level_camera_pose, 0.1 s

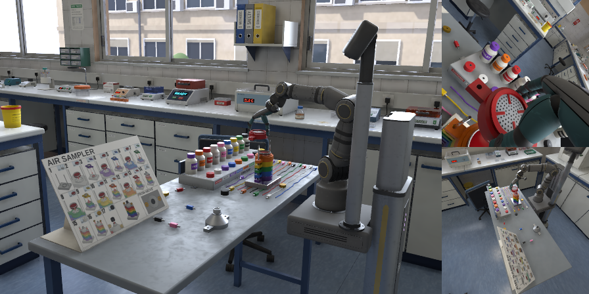R 170 367 1784, -1 100 0, -86 0 52, 73, tips 12 -1 104, 18 85 105, 3 84 105. Base. Camera 606, 0 24 97, 100 -1 0
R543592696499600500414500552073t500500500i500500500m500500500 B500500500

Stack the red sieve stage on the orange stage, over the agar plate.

R543592696500600500414500552058t501521500i499486502m500494501 B500479500
